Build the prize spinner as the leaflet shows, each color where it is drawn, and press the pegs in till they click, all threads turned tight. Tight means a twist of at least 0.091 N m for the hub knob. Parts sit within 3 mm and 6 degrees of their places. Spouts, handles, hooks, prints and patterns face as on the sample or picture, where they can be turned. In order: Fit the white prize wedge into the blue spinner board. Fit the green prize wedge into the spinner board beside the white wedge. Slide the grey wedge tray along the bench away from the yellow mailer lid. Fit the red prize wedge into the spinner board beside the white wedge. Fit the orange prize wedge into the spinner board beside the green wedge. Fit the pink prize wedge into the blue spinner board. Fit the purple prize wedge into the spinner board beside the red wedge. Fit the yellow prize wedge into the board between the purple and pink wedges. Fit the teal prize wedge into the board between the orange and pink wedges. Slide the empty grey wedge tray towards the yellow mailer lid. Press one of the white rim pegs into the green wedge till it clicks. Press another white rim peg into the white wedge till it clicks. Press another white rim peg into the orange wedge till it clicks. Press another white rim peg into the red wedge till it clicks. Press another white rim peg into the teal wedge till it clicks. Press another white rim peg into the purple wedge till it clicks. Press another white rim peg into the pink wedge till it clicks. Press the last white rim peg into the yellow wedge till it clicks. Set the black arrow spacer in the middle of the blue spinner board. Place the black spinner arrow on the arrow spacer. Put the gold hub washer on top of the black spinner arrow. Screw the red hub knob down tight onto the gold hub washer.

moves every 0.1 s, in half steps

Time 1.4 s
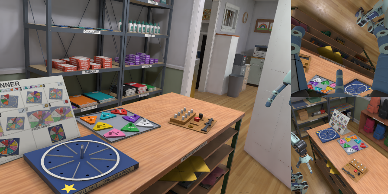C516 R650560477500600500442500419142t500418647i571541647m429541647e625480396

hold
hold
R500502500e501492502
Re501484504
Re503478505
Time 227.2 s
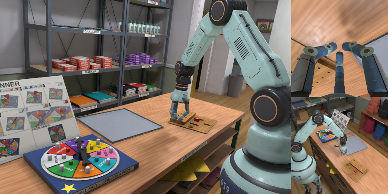C516 R552604536499600498406500534014t500485647i513507647m487508647e572478481

R581516572504494499500
R582516575504494499500
R581518572502494499500
R570522565502494499500
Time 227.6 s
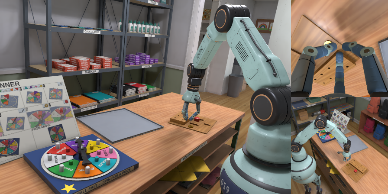C516 R570608552499600499405499530014t500485647i513507647m487508647e580483491

R561524554502494499500
R542522535
R521516519
R508510509
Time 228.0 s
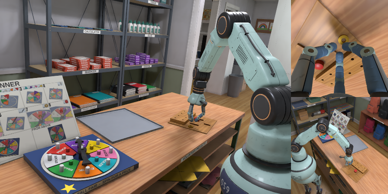C516 R578612559499600500404499528014t500485647i513507647m487508647e585489497

hold
hold
hold
hold
R500508500
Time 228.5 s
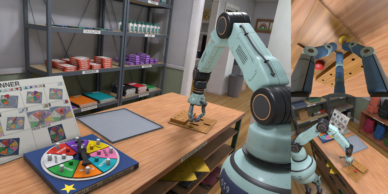C516 R578613559500600500404499528014t500485647i513507647m487508647e585489498

R499516502
R498524501
R498526501
R500522500
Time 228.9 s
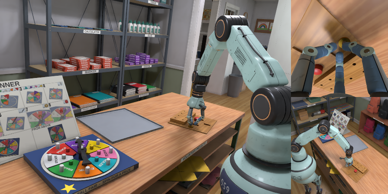C516 R577618559500600500404500528014t500485647i513507647m487508647e584492500

R502514501
R502508499
R506504495
R509500490
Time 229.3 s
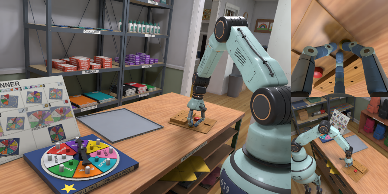C516 R578619559499600500404499528013t500485647i513507647m487508647e584493501

R515498486
R515496486
R512492489
R507484492
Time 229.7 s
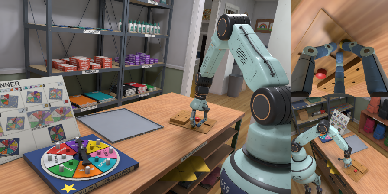C516 R581618556499600500404499528013t500485647i513507647m487508647e586491499

R503480497
R500484500
hold
R500500500
hold
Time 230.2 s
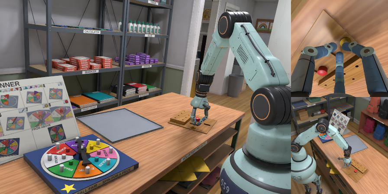C516 R581615556499600500404499528013t500485647i513507647m487508647e586489498

hold
R500494500
R500486500
R500482500
R500484500
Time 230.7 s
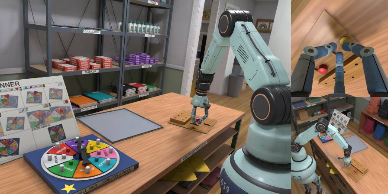C516 R581613556499600500404499528013t500485647i513507647m487508647e586487497

R500490500
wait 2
Rm499500500
Rt500490503i508505503m491505503
Rt500470507i527516506m473515506
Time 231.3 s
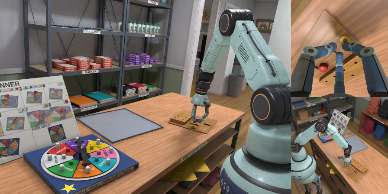C516 R581612556499600500404499528016t500483647i514508647m486508647e586486496

Rt500451504i546526503m454526503
Rt500450500i549528498m452528498
Rt500465496i536521494m464521494
Rt500478494
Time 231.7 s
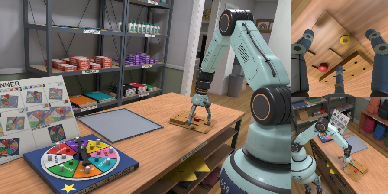C516 R581612556499600500404499528129t500429651i563536650m437537650e586487496

Rt500489496
hold
Ri500500499m500500499
Rt500514500i490494500m510494500
